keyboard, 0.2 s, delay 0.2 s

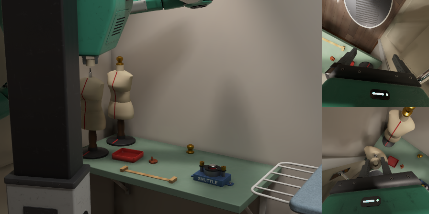R -260 284 1780, -8 91 41, 98 -1 21, 33. L -339 461 1568, 0 100 0, -99 0 17, 110. Base. Camera 659, 0 25 97, 100 -1 0

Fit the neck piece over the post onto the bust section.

R> a2 f4 w9 x32
